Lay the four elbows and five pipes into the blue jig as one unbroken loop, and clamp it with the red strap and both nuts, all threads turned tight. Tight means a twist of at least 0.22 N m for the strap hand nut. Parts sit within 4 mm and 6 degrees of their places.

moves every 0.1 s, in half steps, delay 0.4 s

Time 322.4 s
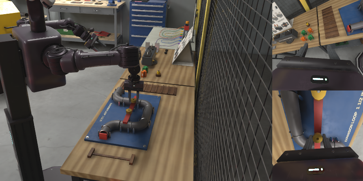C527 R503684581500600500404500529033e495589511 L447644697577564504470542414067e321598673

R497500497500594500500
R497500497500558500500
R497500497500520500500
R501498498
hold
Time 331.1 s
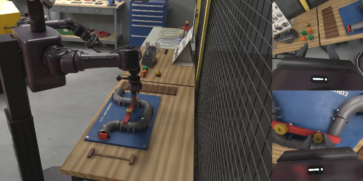C527 R503685580500600500486500599042e495592511 L447644697577564504470542414067e321598673

R499498497502392501500e497478507
R499500497502390501500
R501498496501390498500
R499498497501392498500e497482514
R499498497500392500500
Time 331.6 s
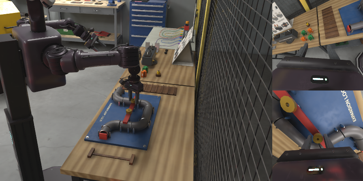C527 R503685580500600499422500562042e495589512 L447644697577564504470542414067e321598673

R501498498500392500500e496476511
R501500498500392500500
R499500497500390500500
R500498496500390500500e499496504
R500498496500392500500e502506501
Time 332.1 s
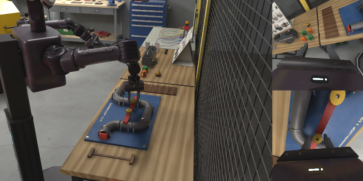C527 R503685580500600500407500464042e494584513 L447644697577564504470542414067e321598673

R500500496500392500500
R501500498502392501500e499498508
R498498499502390501500e500506504
R499498497501390498500
R500500496501392498500e501504503
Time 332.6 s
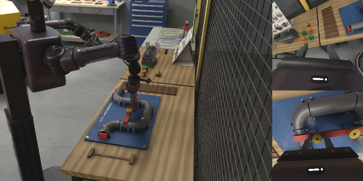C527 R503685580500600500483500401042e493581514 L447644697577564504470542414067e321598673

R499498497500392500500
R499498497500390500500e501506503
R501498498500390500500
R500500496500392500500e501504503
R501498498500392500500
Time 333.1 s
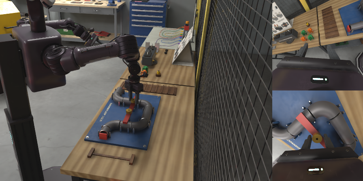C527 R503685580500600500576500435042e493580514 L447644697577564504470542414067e321598673

R499500497500390500500e501506503
R501498498500390500460
R500500496499392502460
R499498497500400500460
R499500497500438500500
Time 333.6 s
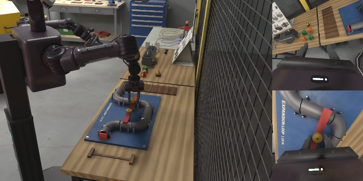C527 R503685580500600500594500533042e493580515 L447644697577564504470542414067e321598673

R499498497500478500500
R498500495500496500467
hold
hold
hold
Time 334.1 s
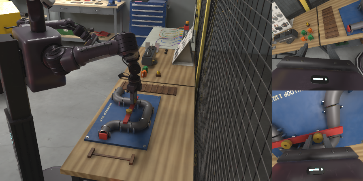C527 R503685580500600500534500594033e493577516 L447644697577564504470542414067e321598673

R498500495500546500500
R498500495500592500500
R498500495500610500500
R500500496502610501500
R500500496502610501500
R500500496500610500500e504518495
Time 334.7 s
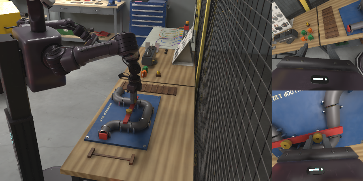C527 R503685580500600500545500590033e493578516 L447644697577564504470542414067e321598673

R500500496500610500500
R501500496500610500500
R501500496500608500500
R501500496500608500500
R501500496500610500500e500504504
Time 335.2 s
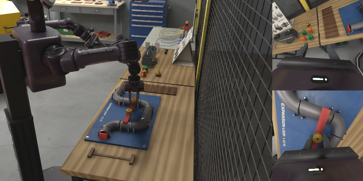C527 R503685580500600500600500507033e494585513 L447644697577564504470542414067e321598672

R503500497500610500500e500494506
R504500495500610500500
R504500495500610500500e500502504
R504500495500608500500e500496506
R504500495500608500500
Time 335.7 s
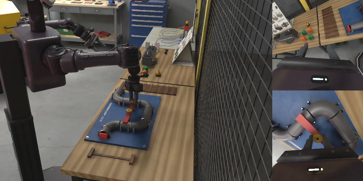C527 R503685580500600500557500418033e495589511 L447644697577564504470542414067e321598673

R505500493500610500500e500498500
R503500493500610500500e500500506
R503500493498610499500e500498506
R503500493498610499500e500498506
R503500493498610499500e500500504
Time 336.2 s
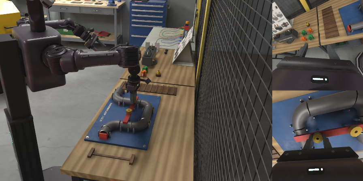C527 R503685581500600500459500409033e495590511 L446644697577564504470542414067e321598673

R501500492498610499500e500496504
R501500492498608499500e500500504
R501500492497608501500e500498504
R501500492499610502500e500498506
R499500491500610500510e500506504
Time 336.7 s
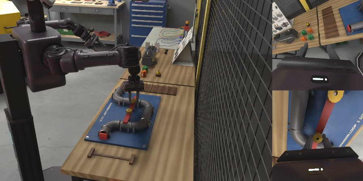C527 R503685581500600501400500500033e495589511 L447644697577564504470542414067e321598673

R499500491500608500509e501514503
R499500491499602502500
R498500493499564502500
hold
hold
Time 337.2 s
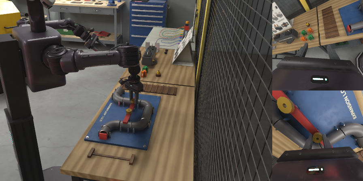C527 R503685581501600500440500580033e495590511 L447644697577564504470542414067e321598673

hold
R500498500500500500500
hold
hold
hold
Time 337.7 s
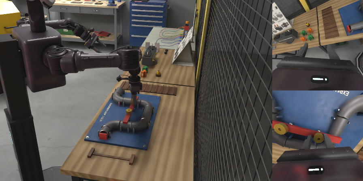C527 R503685580500600500485500599042e495592510 L447643697577564504470542415067e321598672

R500500496500454500500
R499500497500408500500
R499500497500392500500e498480510
R499498497502390501500
R499498497502390501500
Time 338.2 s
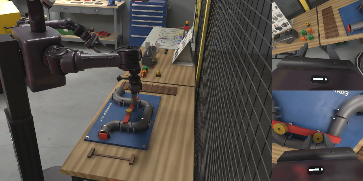C527 R503685580500600499481500598042e495592511 L447644697577564504470542414067e321598673

R499498497500392500500e498482512
R499498497500392500500
R499498497501390498500e496478511
R499500497501390498500
R499498497500392500500e496478511
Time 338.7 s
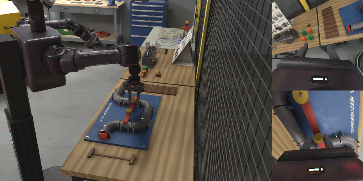C527 R503685580500600500406500535042e495588512 L447644697577564504470542414067e321598673

R499498497500392500500
R501500498500390500500e498492510
R499500497500392500500
R499498497500392500500e501504503
R499498497500390500500
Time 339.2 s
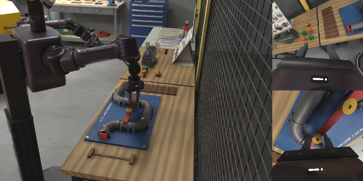C527 R503685580500600500422500437042e494582514 L447643697577564504470542414067e321598673

R500500496500390500500e501506503
R499498497502392501500
R499500497502392501500e501508503
R501498498500390500500
R501500496500390500500e501506503
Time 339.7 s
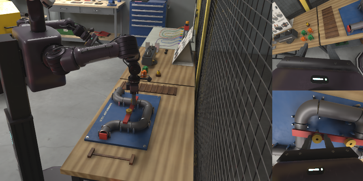C527 R503685580500600500515500401042e493580515 L447644697577564504470542414067e321598673

R501498498500392500500
R500500496500392500500e500502504
R499498497502390501500
R499500497502390501500e501504503
R499498497500392500500e502506501
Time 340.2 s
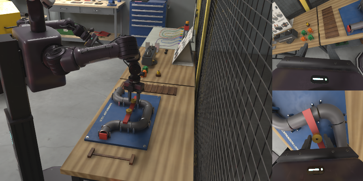C527 R503685580500600500593500463042e493581515 L447644697577564504470542414067e321598673

R499500497500392500460
R499500497500392500460
R499498497500398500460
R499498497500436500500
hold
